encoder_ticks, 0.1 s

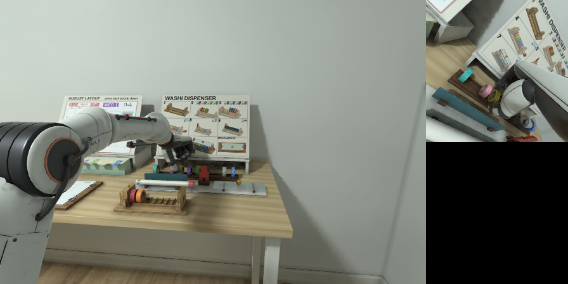R joints -2 22 78 -24 32 -2, 840 6 822, 27 -17 -95, 96 7 27, 23, tips 21 36 177, 22 98 178, 9 62 105, -14 57 94, -30 56 85. Torso joints 171. Base. Camera -17 -298 1169, 95 18 -25, 18 -98 -1
2025,2302,2935,1774,2410,2028,23,21,36,177,22,98,178,9,62,105,-14,57,94,-30,56,85,171,0,0,2048

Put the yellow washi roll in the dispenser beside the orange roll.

2025,2302,2935,1774,2410,2028,7,22,45,175,22,91,177,9,62,102,-14,57,91,-29,56,82,171,0,0,2048
